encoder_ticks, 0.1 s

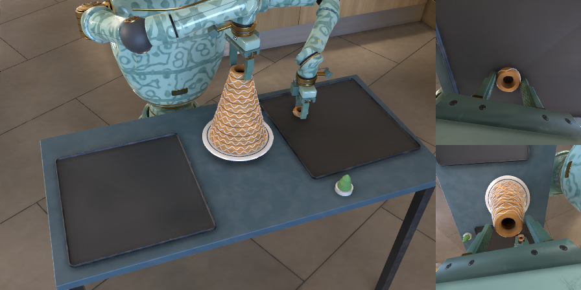R joints 120 -10 -78 74 -122 130 121, 427 119 297, -1 -1 -100, -99 -17 2, 72. L joints 73 88 -84 129 98 -85 -31, 352 384 20, 0 -1 -100, 99 -17 0, 51. Torso joints 225. Base. Camera 1516 -326 1084, -69 24 -68, 32 95 0
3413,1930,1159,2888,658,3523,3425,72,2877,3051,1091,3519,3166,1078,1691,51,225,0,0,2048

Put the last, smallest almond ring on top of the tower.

3433,1939,1163,2887,668,3536,3412,72,2894,3062,1112,3535,3206,1041,1702,43,225,0,0,2048
